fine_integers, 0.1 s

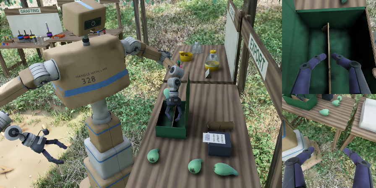R 288 -337 184, 34 63 -70, 88 -47 0, 80, tips 0 -49 146, 0 48 147. L 310 353 52, 33 -35 -88, -75 -66 -2, 14, tips 0 15 146, 0 -15 147. Base. Camera 1190 -446 921, -73 47 -49, 59 81 -9
28832,-33674,18371,-22034,-13281,-9353,8008,0,-4880,14643,0,4788,14681,31046,35325,5219,26145,-11902,6874,1385,0,1543,14580,0,-1502,14676,0,0,0

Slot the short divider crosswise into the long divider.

28823,-33666,18375,-22033,-13279,-9353,8052,0,-4863,14644,0,4824,14680,31042,35312,6597,26144,-11902,6876,2006,0,2043,14580,0,-2002,14676,6,-3,0
